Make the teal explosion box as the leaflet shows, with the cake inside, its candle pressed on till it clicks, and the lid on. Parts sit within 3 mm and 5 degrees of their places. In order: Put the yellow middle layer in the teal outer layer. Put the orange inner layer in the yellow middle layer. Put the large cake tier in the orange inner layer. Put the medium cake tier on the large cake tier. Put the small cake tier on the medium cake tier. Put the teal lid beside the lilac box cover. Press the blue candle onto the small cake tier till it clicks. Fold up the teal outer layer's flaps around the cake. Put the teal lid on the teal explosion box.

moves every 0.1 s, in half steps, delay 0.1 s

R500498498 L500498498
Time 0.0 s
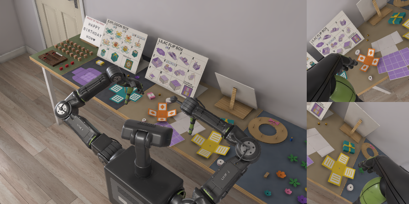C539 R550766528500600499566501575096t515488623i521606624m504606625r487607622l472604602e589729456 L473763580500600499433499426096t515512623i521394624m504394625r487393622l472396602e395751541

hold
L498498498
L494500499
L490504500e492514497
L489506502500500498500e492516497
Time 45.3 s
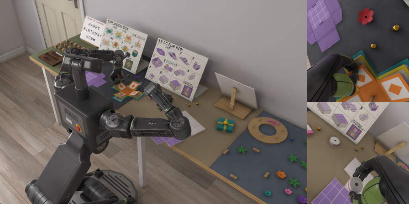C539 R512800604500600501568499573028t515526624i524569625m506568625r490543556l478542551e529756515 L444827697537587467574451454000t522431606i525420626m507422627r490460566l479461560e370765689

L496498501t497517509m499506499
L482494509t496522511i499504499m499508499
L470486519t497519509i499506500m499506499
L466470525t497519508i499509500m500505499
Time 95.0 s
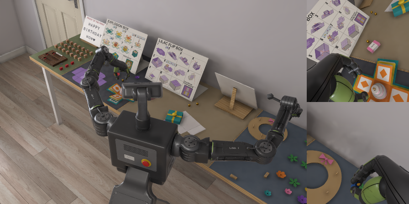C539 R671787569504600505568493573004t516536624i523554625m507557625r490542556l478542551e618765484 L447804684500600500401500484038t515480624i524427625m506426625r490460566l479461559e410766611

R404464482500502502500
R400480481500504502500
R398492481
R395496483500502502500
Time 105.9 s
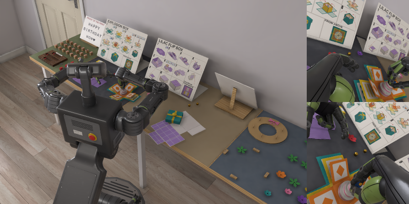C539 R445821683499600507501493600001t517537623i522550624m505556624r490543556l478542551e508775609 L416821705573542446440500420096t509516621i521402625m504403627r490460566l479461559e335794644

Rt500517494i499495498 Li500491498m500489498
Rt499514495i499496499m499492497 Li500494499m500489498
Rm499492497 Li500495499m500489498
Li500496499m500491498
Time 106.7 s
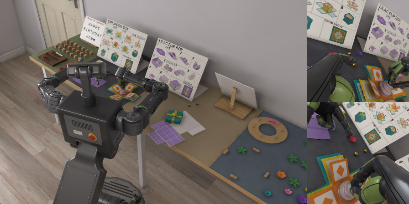C539 R445821683499600507501493600001t517537623i523550624m506556624r490543556l478542551e508775609 L416821705573542446440500420096t509523618i522385620m504383624r490460566l479461559e335794644

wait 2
Rt499514496i499497499m500492497
Rt499514495
R505516497
R507504495503500505500t499513495
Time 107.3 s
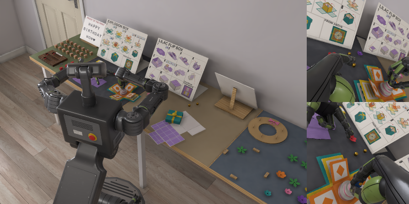C539 R445821683499600507501493600001t517538623i523550624m506557625r490543556l478542551e508775609 L416821705573542446440500420096t509523618i523384620m504383624r490460566l479461559e335794644

R511494492508498511500t498512496m500492497
R518488487515498521500t498510497i499497499e549512472
R521486481520500528500t498507498i499499499m500493497
R522486479521500530500t498502499i500502500m500495498
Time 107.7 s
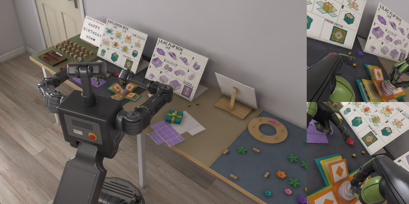C539 R448819681483597519503481598002t516537624i523550624m506558626r490543556l478542551e518778603 L417821705573542446440500420096t509523618i523384620m504383624r490460566l479461559e335794644

R522490479521500530500r500500501
R521492481521500530500r500499501l500500501
R521496481521498530500t499506499i500499500m499493497
R523498482521498530500t499509497i499497499m499492496 L510502491
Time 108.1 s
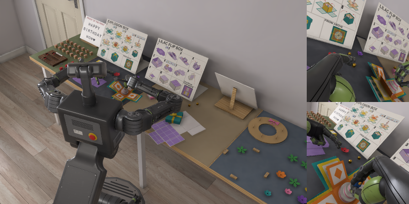C539 R451818679464588532508468595004t516536624i523552624m506558626r490542557l478542552e529789592 L416821705573542446440500420096t509523618i523384620m504383624r490460566l479461559e335794644

R523500482521500530500t500512496i499495498m499491495l501500499 L521508485
R523500482521500530500t500512496m500490495r500501499 L525510484
R521502483520500528500 L525510484
R517504485516500523500i499496499e507546455 L525510484
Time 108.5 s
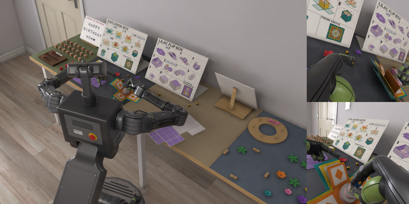C539 R456817676447572545516456588002t516537624i523551624m506558625r490543556l479542551e534801579 L421824702573542446440500420096t509523618i523384620m504383624r490460566l479461559e335795644

R512506488514500516500 L523508485
R505504493507500509500 L512504490
Rt498509497
Rt498508498i499497499m499491496 L500498498
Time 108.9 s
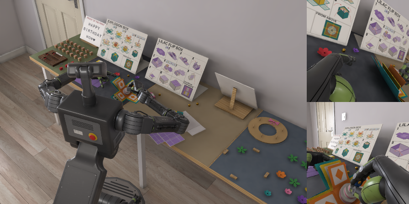C539 R457817675441564549520453586002t517538624i523551625m506558625r490543556l479542551e534806574 L424825700573542446440500420096t509523618i523384620m504383624r490460566l479461559e335796643

Rt498507498
Rt498506498
Rt498505498i499498499m500492496 L500498498502500502500
R502502498502500502500t498504499i500498499
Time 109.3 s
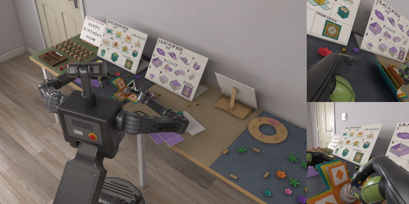C539 R457817675441564549520452586002t516537624i523552625m506558625r490543556l479542551e534806575 L424825701573543446440500420096t509523618i523384620m504383624r490460566l479461559e335796643

R505502495503500505500t498503499m500493497
R507502493507500509500t498504498m500492496
R507504493508500513500t497505498
R509504493508500513500i499498499
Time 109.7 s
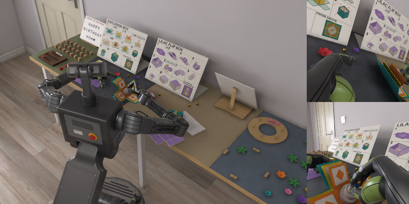C539 R458817674436557552524450583003t517537624i524552625m506558625r490543556l479542551e533811571 L424825701572543446440500420096t509523618i523384620m504383624r490460566l479461559e335796643

R507504493507500509500t498509498i499497499m500490496
R505504495503500505500t498511497i498496498m500489495
Ri499495498
Rt498509497m499490495
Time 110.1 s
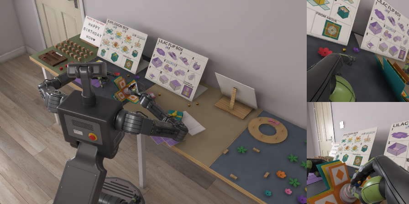C539 R459817673434553554525449582002t517538624i523552625m507558625r490543556l479542551e533814568 L424825700572543446440500420096t509523618i523384620m504383624r490460566l479461559e335796643

Rt497507497i499497499
Rt497505498i499498499m499492496
Rt497504498 L507496495
Rt497506498 L521498483
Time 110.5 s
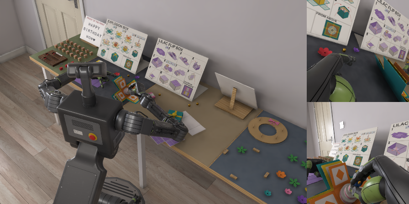C539 R459817673434553554525449582003t517537624i523552624m506558625r490543556l479542551e533814568 L424825700572543446440500420096t509523618i523384620m504383624r490460566l479461559e335796643

Rt498508498i499497499m500491496 L537500472500498500500
Rt498511497i499496499m499489495 L549502461
Ri499495498 L556500457e500500500
Rt498509497i499496498 L558500457e505496505
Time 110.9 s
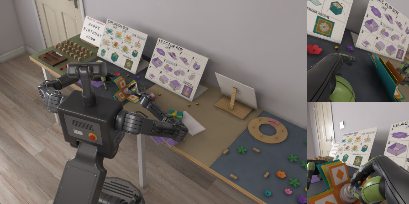C539 R459817673434553554525449582002t517538624i524551624m505558625r490543556l479542551e533814568 L436826692573543447441500419096t509523618i523384620m504383624r490460566l479461559e335797643

Rt498507498i499497499m500490496 L555500460
Rt497505498i499498500m500491496 L548504465
R498502500m500492496 L539504470
R495500503495500495500t497504498i499498499 L533502475
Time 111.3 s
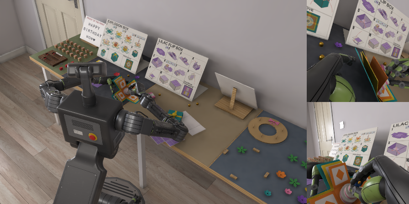C539 R459817673434553554526449582002t517537624i523551625m506558625r490543556l479542551e532814568 L445827685573543447441500419096t509523618i523384620m504383624r490460566l479461559e337797644

R491500507490500488500t497503499i500499499m500493497 L526500480
R486500510487502482500 L514498488
R484500512485502477500t498506498i500498499m500492496
R484500512484500477500t498509497i499497499m500491496 Li500497498
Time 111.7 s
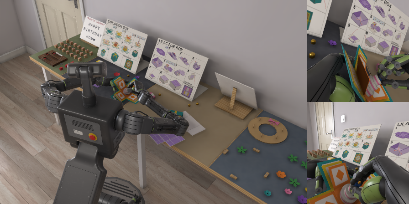C539 R457817675442565549520453586002t517537624i524551624m506557625r490543556l479542551e534806575 L448827683573543447441500419096t508523618i522384620m504383624r490460566l479461559e338797644

R486500512484500477500e498442548 Li500496498
R484502512484500477500e492444549 L500496498t502501500i500496498
R484502512484500477500 L500496498t504501500i501496498
R484504512484500475500 L498498500t506500500i502496498
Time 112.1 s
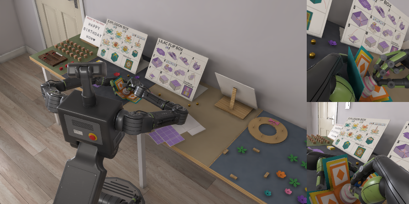C539 R453818677455581538511463592002t517537624i523551624m506557625r490543556l479542551e533794585 L448827683573543447441500419096t510523618i522379617m504383624r490460566l479461559e338797644

R484504512484502475500 L498498500500498500500t506498501i502499499
R486506510484502477500 L498498500t505495502i502501501
R486508510484500477500 L498498502t504497502i501502501
R486508510484500477500 L498498502
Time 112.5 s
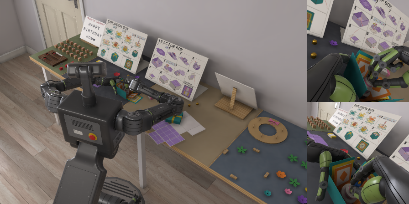C539 R451819679469590529506471596002t517537624i523551625m506557625r490543556l479542551e527786595 L447827684573543447442500419096t514521619i524380618m504383624r490460566l479461559e337797644

R487508508485500479500t498508498 L498498502i498503501
R489508504488500484500 L496498501t503500500i497504502
R493506503492500489500 Lt505499500i498504502
Rt497506498i500499500 Lt505499500
